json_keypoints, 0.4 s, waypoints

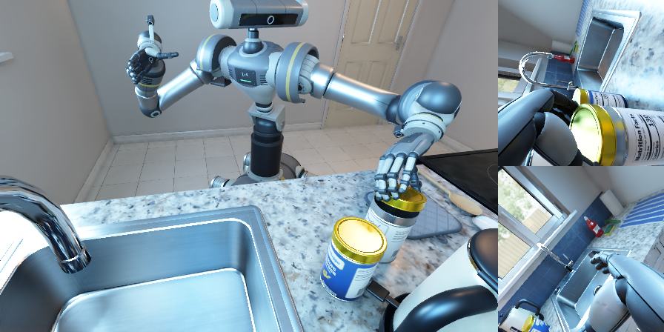R 551 -74 1202, 8 99 -12, 98 -10 -17, 81, tips 13 -31 89, 18 110 89, 3 110 91, -11 111 88, -26 105 71. L 562 561 1056, 46 35 -82, -76 63 -16, 78, tips 12 8 103, 17 -83 105, 3 -82 105, -10 -77 102, -23 -77 91. Camera 1014 513 1343, -71 -44 -55, -54 84 2
{"right": {"points": [540.8, -192.5, 1216.3, 501.4, -68.6, 1210.9, 599.9, -78.9, 1193.3], "thumb": [13.1, -30.9, 88.6], "index": [17.6, 110.4, 89.2], "middle": [3.2, 110.4, 90.8], "ring": [-10.7, 110.9, 87.9], "little": [-25.7, 104.6, 70.6]}, "left": {"points": [507.5, 518.5, 1154.3, 524.8, 591.6, 1048.7, 599.6, 530.3, 1063.9], "thumb": [12.3, 8.1, 103.4], "index": [17.4, -82.6, 105.3], "middle": [2.8, -82.4, 105.2], "ring": [-10.3, -76.6, 101.8], "little": [-23.1, -77.4, 90.9]}}

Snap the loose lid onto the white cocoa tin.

{"right": {"points": [540.5, -192.7, 1216.5, 501.2, -68.8, 1211.1, 599.7, -79.1, 1193.6], "thumb": [12.4, -30.9, 88.7], "index": [17.6, 110.3, 89.3], "middle": [3.2, 110.4, 90.7], "ring": [-10.6, 110.9, 88.1], "little": [-25.5, 104.8, 69.4]}, "left": {"points": [512.8, 520.1, 1150.7, 535.8, 588.5, 1046.2, 599.2, 536.5, 1059.1], "thumb": [12.3, -32.9, 101.4], "index": [16.5, -51.4, 104.5], "middle": [4.9, -63.3, 104.2], "ring": [-10.3, -77.1, 101.8], "little": [-23.2, -78.1, 90.9]}}
